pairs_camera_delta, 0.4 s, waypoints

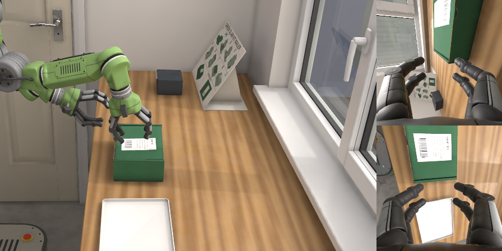R -166 25 1580, 16 77 61, 98 -17 -4, 60, tips 18 -38 147, 18 38 146, -18 37 147, -18 -38 147. L -298 -45 1813, 90 34 27, -42 81 40, 59, tips 18 38 146, 18 -38 147, -18 -37 146, -18 38 147. Base. Camera 954, 7 -88 -47

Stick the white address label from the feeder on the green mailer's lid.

R: position x=+0 y=+0 z=+0 grip=+1 thumb thumb_x=+0 thumb_y=+0 thumb_z=+0 index index_x=+0 index_y=+0 index_z=+0 middle middle_x=+0 middle_y=+0 middle_z=+0 ring ring_x=+0 ring_y=+0 ring_z=+0 | L: position x=+19 y=-50 z=-26 rotation rx=-1.1 ry=-6.6 rz=+12.3 grip=+1 thumb thumb_x=+0 thumb_y=+0 thumb_z=+0 index index_x=+0 index_y=+0 index_z=+0 middle middle_x=+0 middle_y=+0 middle_z=+0 ring ring_x=+0 ring_y=+0 ring_z=+0 | base forward=+0 left=+0 turn_left=+0.0
